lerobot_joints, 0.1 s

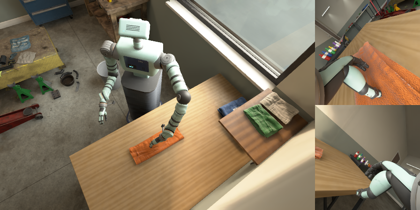R joints -2 6 -8 113 20 -38 18, 486 -163 98, 57 26 -78, 81 0 59, 42, tips 13 12 105, 18 67 105, 4 67 105. L joints 88 52 -137 78 49 17 46, 532 271 28, 2 -2 -100, -70 71 -3, 66, tips 13 0 105, 18 -78 105, 4 -78 105. Torso joints 303. Base. Camera 896 349 1342, -47 -10 -88, -25 97 3
{"right_j1.pos": -1.5, "right_j2.pos": 5.9, "right_j3.pos": -8.3, "right_j4.pos": 113.5, "right_j5.pos": 19.7, "right_j6.pos": -38.4, "right_j7.pos": 18.1, "right_grip.pos": 52, "right_thumb_x.pos": 12.7, "right_thumb_y.pos": 12.2, "right_thumb_z.pos": 104.7, "right_index_x.pos": 17.8, "right_index_y.pos": 66.9, "right_index_z.pos": 104.9, "right_middle_x.pos": 3.7, "right_middle_y.pos": 67.0, "right_middle_z.pos": 105.0, "left_j1.pos": 88.2, "left_j2.pos": 52.0, "left_j3.pos": -136.6, "left_j4.pos": 78.1, "left_j5.pos": 48.9, "left_j6.pos": 17.4, "left_j7.pos": 45.6, "left_grip.pos": 81, "left_thumb_x.pos": 12.5, "left_thumb_y.pos": 0.0, "left_thumb_z.pos": 104.6, "left_index_x.pos": 17.9, "left_index_y.pos": -78.2, "left_index_z.pos": 105.1, "left_middle_x.pos": 3.9, "left_middle_y.pos": -78.1, "left_middle_z.pos": 105.2, "t1.pos": 303.4, "forward.pos": 0.0, "left.pos": 0.0, "turn_left.pos": 0.0}

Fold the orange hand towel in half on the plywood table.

{"right_j1.pos": -1.5, "right_j2.pos": 5.9, "right_j3.pos": -8.3, "right_j4.pos": 113.5, "right_j5.pos": 19.7, "right_j6.pos": -38.5, "right_j7.pos": 18.1, "right_grip.pos": 53, "right_thumb_x.pos": 12.6, "right_thumb_y.pos": 12.3, "right_thumb_z.pos": 104.7, "right_index_x.pos": 17.5, "right_index_y.pos": 67.4, "right_index_z.pos": 105.0, "right_middle_x.pos": 3.8, "right_middle_y.pos": 67.0, "right_middle_z.pos": 105.0, "left_j1.pos": 86.3, "left_j2.pos": 52.2, "left_j3.pos": -134.3, "left_j4.pos": 77.0, "left_j5.pos": 45.0, "left_j6.pos": 16.4, "left_j7.pos": 48.6, "left_grip.pos": 82, "left_thumb_x.pos": 12.6, "left_thumb_y.pos": 0.4, "left_thumb_z.pos": 104.5, "left_index_x.pos": 17.9, "left_index_y.pos": -78.4, "left_index_z.pos": 105.0, "left_middle_x.pos": 3.9, "left_middle_y.pos": -78.3, "left_middle_z.pos": 105.2, "t1.pos": 303.2, "forward.pos": 0.0, "left.pos": 0.0, "turn_left.pos": 0.0}
